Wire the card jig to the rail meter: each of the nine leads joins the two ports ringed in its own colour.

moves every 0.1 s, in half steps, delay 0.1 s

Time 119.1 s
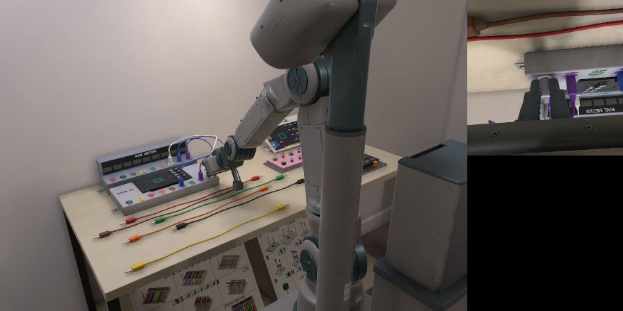C523 R477631528457562565416501445011e540538434

R501500498
hold
hold
R501498498498500499511
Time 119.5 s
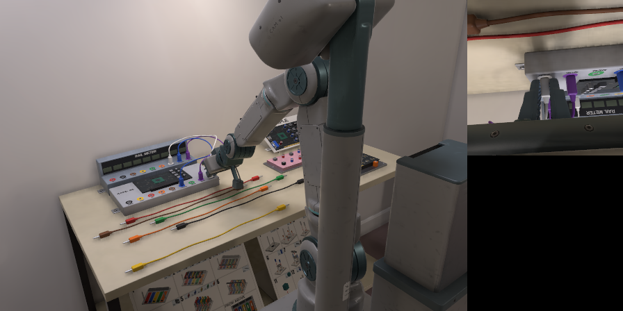C523 R477631528458564564417500445011e540538434

hold
hold
R500500500
R501498498498498499500
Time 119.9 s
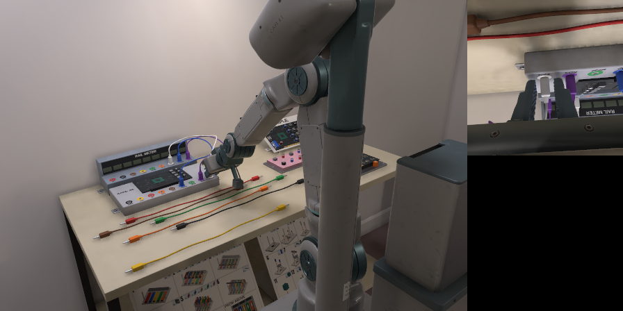C523 R477631527458565564417500445022e540538433

R505488491499496495500
R512476484496492491500
R509476480494486483500
R515484486490482473500
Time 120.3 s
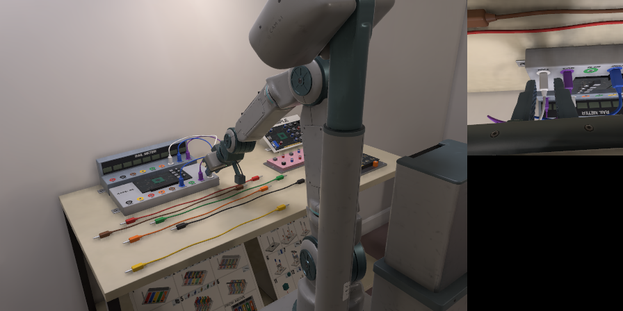C523 R479627525459568561419504441022e542537430

R513492489489478471500
R514492492489478471500
R518494497490478469500
R520496498490478469500
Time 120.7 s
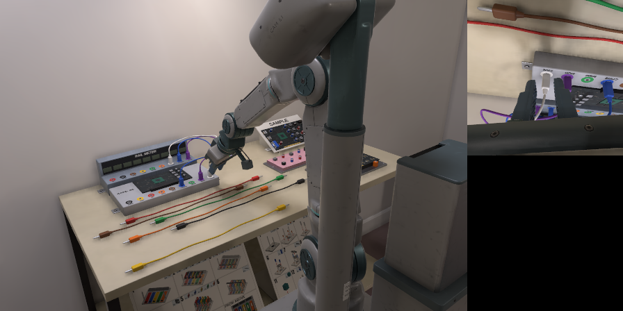C523 R482625523467580549431515429022e543537428

R521500500490480469500
R520502505492480470500
R520502505492478470500
R522502506492478470500
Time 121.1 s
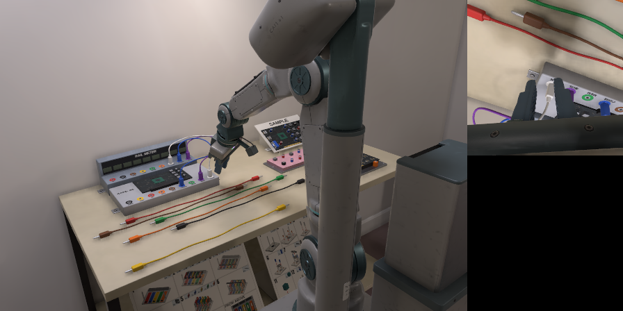C523 R486625523479589540448525418022e542537432

R522500506492480470500
R522502506492480470500e495508532
R524502507493480468500
R525502509493480468500
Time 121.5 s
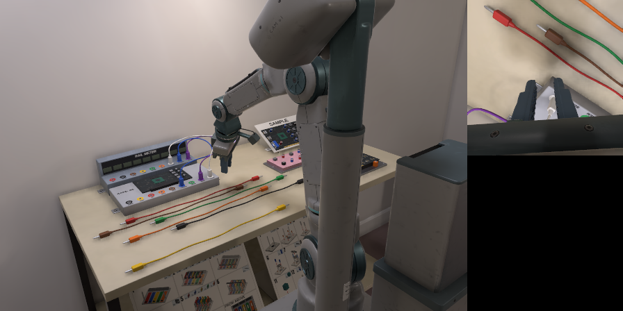C523 R491626525495595532468529410022e540539437

R521500507493478468500
R523500508493478468500
R521498507493478468500
R522500506495480469500
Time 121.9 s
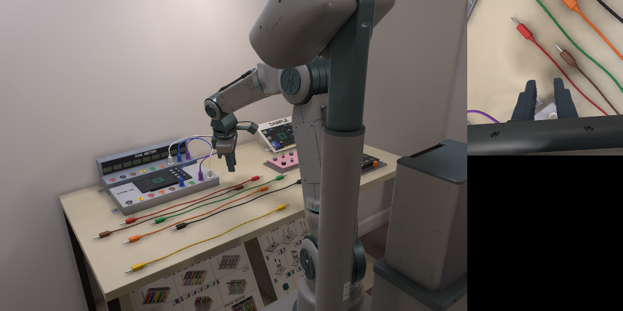C523 R496626526513595528490529405022e538540443

R523498508495480469500
R523498508495480469500
R524498511496478467500
R523498508496478467500
